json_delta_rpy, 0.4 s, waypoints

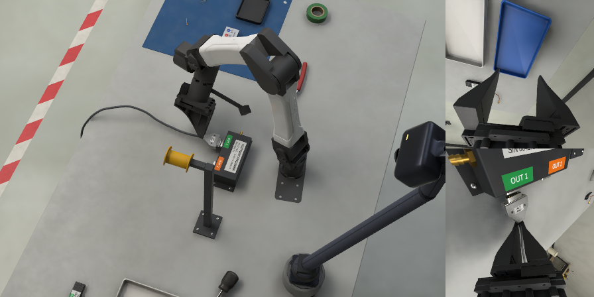R 309 -344 30, 20 58 -79, 10 79 61, 7. L 396 296 111, 1 -2 -100, 8 100 -1, 75. Camera 146 638 1742, 5 -48 -87, -99 -16 3

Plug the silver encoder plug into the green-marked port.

{"right": {"position": {"x": -2.4, "y": 1.1, "z": 0.5}, "rotation": {"roll": 0.2, "pitch": 0.2, "yaw": 0.4}, "grip": 0.00}}
